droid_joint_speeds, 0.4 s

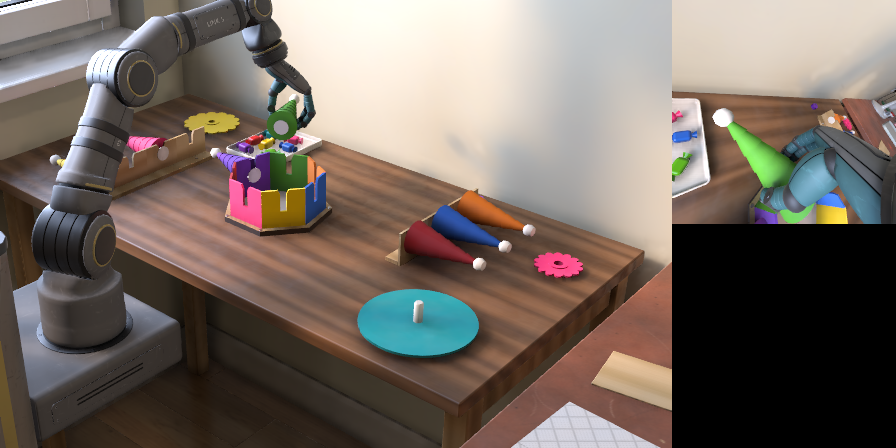R joints -21 31 -20 60 -12 80 65, 565 27 129, -12 19 -97, 50 -84 -22, 36, tips 13 14 104, 17 60 105, 4 64 105. Torso joints 307. Base. Camera -740 -1191 844, 68 57 -46, 65 -76 1

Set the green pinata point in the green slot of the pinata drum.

[0.05, 0.04, -0.01, -0.02, 0.03, 0.00, 0.02, 0.74, 0.000, 0.000, 0.000, 0.000, 0.000, 0.000, 0.000, 0.000, 0.000, 0.000, 0.000, 0.000, 0.000]
